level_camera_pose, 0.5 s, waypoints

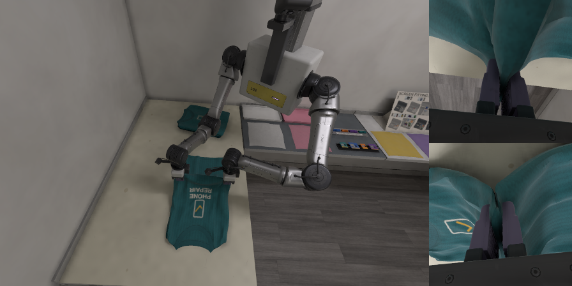R -117 807 529, 1 100 0, 5 0 100, 9. L 116 806 516, 0 100 0, 4 0 100, 7. Base. Camera 935, 5 72 69, 100 -7 0
R471702382501600500505500600009 L529701379500600500504500600007 B500500500

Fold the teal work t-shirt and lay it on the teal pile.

R471688382499600500504500600005 L529688379500600500504500600006
